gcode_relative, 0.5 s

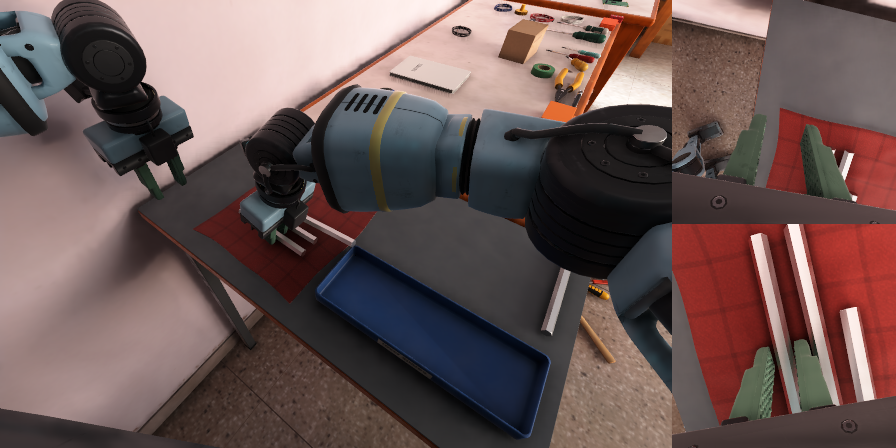R 533 165 16, 11 23 -97, 87 -50 -2, 19. L 533 326 110, 6 12 -99, 87 -50 -1, 31. Base. Head 8 50. Camera 212 11 443, 64 9 -77, 14 -99 0

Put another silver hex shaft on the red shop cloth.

T1 G91 G1 X-3.8 Y-30.4 Z46.4 A-0.2 B0.0 C-11.3 S19.2
